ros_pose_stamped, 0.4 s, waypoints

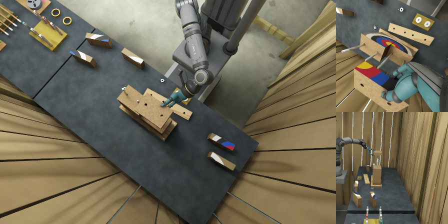R 510 89 361, 94 -34 0, 0 0 -100, 28, tips 12 17 104, 17 57 106, 3 58 106. Base. Camera 665 227 1296, -16 -11 -98, -60 80 0
pose: {position: {x: 0.5095, y: 0.0893, z: 0.3606}, orientation: {x: -0.406, y: 0.579, z: -0.579, w: 0.406}}
gripper: {position: 0.0281}
thumb: {thumb_x: 0.0120, thumb_y: 0.0170, thumb_z: 0.1045}
index: {index_x: 0.0171, index_y: 0.0574, index_z: 0.1058}
middle: {middle_x: 0.0029, middle_y: 0.0580, middle_z: 0.1055}
base: {forward: 0.0000, left: 0.0000, turn_left: 0.000}

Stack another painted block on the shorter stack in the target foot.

pose: {position: {x: 0.5101, y: 0.0902, z: 0.2487}, orientation: {x: -0.393, y: 0.582, z: -0.587, w: 0.403}}
gripper: {position: 0.0133}
thumb: {thumb_x: 0.0130, thumb_y: 0.0378, thumb_z: 0.0988}
index: {index_x: 0.0168, index_y: 0.0429, index_z: 0.1017}
middle: {middle_x: 0.0033, middle_y: 0.0507, middle_z: 0.1032}
base: {forward: 0.0001, left: -0.0001, turn_left: 0.000}
